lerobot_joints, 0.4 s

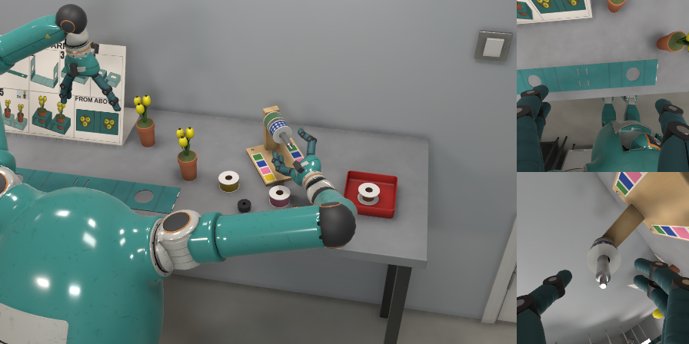R joints 115 106 -119 110 68 39 -113, 578 -327 125, 77 63 0, -45 55 -71, 77, tips 0 -47 145, 12 46 147, -12 47 147. L joints 138 69 -62 101 -56 115 -16, 408 163 289, 0 0 -100, 0 -100 0, 126, tips 0 75 145, 12 -74 147, -12 -74 147. Torso joints 382. Base. Camera -768 -719 1272, 70 25 -66, 32 -95 -2
{"right_j1.pos": 114.5, "right_j2.pos": 106.3, "right_j3.pos": -119.3, "right_j4.pos": 109.9, "right_j5.pos": 67.7, "right_j6.pos": 38.7, "right_j7.pos": -112.9, "right_grip.pos": 61, "right_thumb_x.pos": 0.0, "right_thumb_y.pos": -47.5, "right_thumb_z.pos": 145.4, "right_index_x.pos": 11.5, "right_index_y.pos": 46.4, "right_index_z.pos": 146.8, "right_middle_x.pos": -11.5, "right_middle_y.pos": 46.6, "right_middle_z.pos": 146.6, "left_j1.pos": 138.4, "left_j2.pos": 69.3, "left_j3.pos": -62.4, "left_j4.pos": 101.2, "left_j5.pos": -55.7, "left_j6.pos": 114.9, "left_j7.pos": -16.1, "left_grip.pos": 100, "left_thumb_x.pos": 0.0, "left_thumb_y.pos": 75.1, "left_thumb_z.pos": 145.4, "left_index_x.pos": 11.5, "left_index_y.pos": -74.1, "left_index_z.pos": 146.5, "left_middle_x.pos": -11.5, "left_middle_y.pos": -74.1, "left_middle_z.pos": 146.5, "t1.pos": 382.5, "forward.pos": 0.0, "left.pos": 0.0, "turn_left.pos": 0.0}

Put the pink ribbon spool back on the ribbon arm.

{"right_j1.pos": 114.3, "right_j2.pos": 117.1, "right_j3.pos": -116.4, "right_j4.pos": 114.4, "right_j5.pos": 51.2, "right_j6.pos": 33.7, "right_j7.pos": -99.0, "right_grip.pos": 61, "right_thumb_x.pos": 0.0, "right_thumb_y.pos": -47.7, "right_thumb_z.pos": 145.4, "right_index_x.pos": 11.5, "right_index_y.pos": 46.8, "right_index_z.pos": 146.8, "right_middle_x.pos": -11.5, "right_middle_y.pos": 47.0, "right_middle_z.pos": 146.6, "left_j1.pos": 139.2, "left_j2.pos": 69.2, "left_j3.pos": -62.2, "left_j4.pos": 100.8, "left_j5.pos": -55.4, "left_j6.pos": 115.5, "left_j7.pos": -15.9, "left_grip.pos": 100, "left_thumb_x.pos": 0.0, "left_thumb_y.pos": 75.1, "left_thumb_z.pos": 145.4, "left_index_x.pos": 11.5, "left_index_y.pos": -74.1, "left_index_z.pos": 146.5, "left_middle_x.pos": -11.5, "left_middle_y.pos": -74.1, "left_middle_z.pos": 146.5, "t1.pos": 378.8, "forward.pos": 0.0, "left.pos": -0.1, "turn_left.pos": 0.0}
